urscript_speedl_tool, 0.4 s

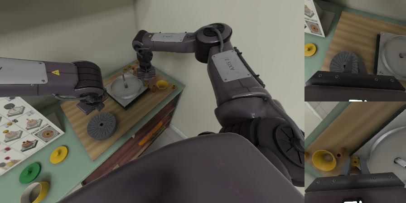R -38 503 505, 0 100 0, -98 0 -20, 26. L -281 425 271, -41 86 29, 57 0 82, 15. Base. Head -25 54. Camera 1440, 0 82 58, 100 0 0

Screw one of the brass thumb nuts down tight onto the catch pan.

speedl(in_tool([0.000, 0.000, 0.000, 0.00, 0.00, 0.36]), a=5) # right
rq_move(167) # right
speedl(in_tool([0.000, 0.000, 0.000, 0.00, 0.00, 0.00]), a=5) # left
rq_move(221) # left
set_base([0.000, 0.000, 0.000])
set_head([0.00, 0.00])
